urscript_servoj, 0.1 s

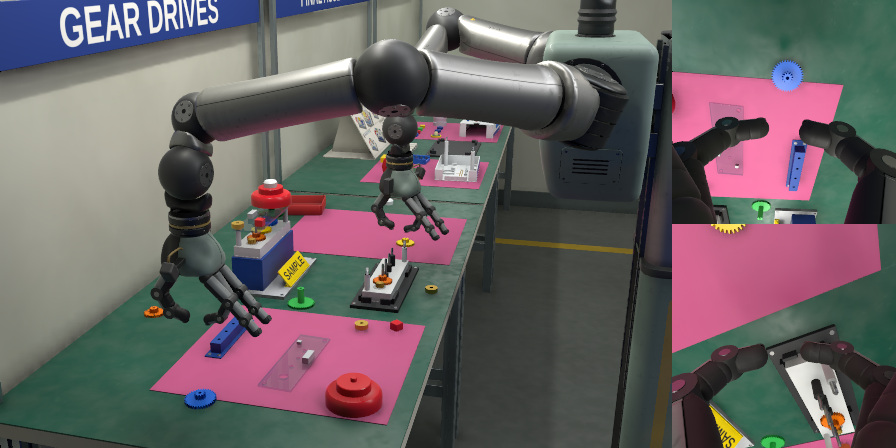R joints 105 33 -118 121 -67 1 13, 432 -150 74, -1 0 -100, -95 31 1, 25, tips 0 -22 129, 23 102 129, 0 20 131, -23 103 129. L joints 111 46 -134 59 -72 27 -78, 607 517 136, 0 0 -100, 100 0 0, 23, tips 0 21 129, 23 -103 129, 0 -19 130, -23 -101 131. Torso joints 718. Base. Camera 115 1469 642, 26 -91 -32, -96 -27 -1
servoj([1.8378, 0.5845, -2.0656, 2.1065, -1.1617, 0.0235, 0.2187]) # right
rq_move(205) # right
set_thumb([0.000, -0.022, 0.129]) # right
set_index([0.023, 0.102, 0.129]) # right
set_middle([0.000, 0.020, 0.131]) # right
set_ring([-0.023, 0.103, 0.129]) # right
servoj([1.9352, 0.8006, -2.3390, 1.0229, -1.2555, 0.4720, -1.3649]) # left
rq_move(209) # left
set_thumb([0.000, 0.021, 0.129]) # left
set_index([0.023, -0.103, 0.129]) # left
set_middle([0.000, -0.019, 0.130]) # left
set_ring([-0.023, -0.101, 0.131]) # left
set_torso([0.718])
set_base([0.000, 0.000, 0.0000])

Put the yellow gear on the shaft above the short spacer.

servoj([1.8381, 0.7196, -2.1134, 2.1110, -1.1595, -0.0058, 0.0829]) # right
rq_move(206) # right
set_index([0.023, 0.102, 0.130]) # right
set_middle([0.000, 0.021, 0.131]) # right
rq_move(208) # left
set_thumb([0.000, 0.022, 0.129]) # left
set_ring([-0.023, -0.103, 0.128]) # left
set_base([0.000, 0.000, 0.0002])
